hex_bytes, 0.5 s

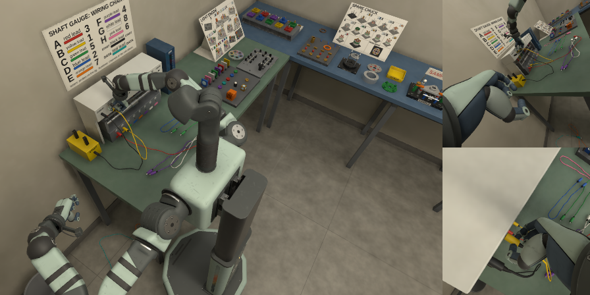R -433 1028 990, -63 71 -33, 44 67 60, 2, tips 14 28 89, 15 48 91, 6 38 53, -8 36 47. L -432 1005 473, 18 91 37, 21 33 -92, 14, tips 14 -21 90, 14 -58 92, 5 -37 62, -8 -34 56. Base. Camera 2106, 7 79 62, 100 -8 0

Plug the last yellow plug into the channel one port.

8168018127FD8107FBFFF8008008008008008008008008008008008007FC7FE802800800800D5C800800800800800800800800800800800800800800800
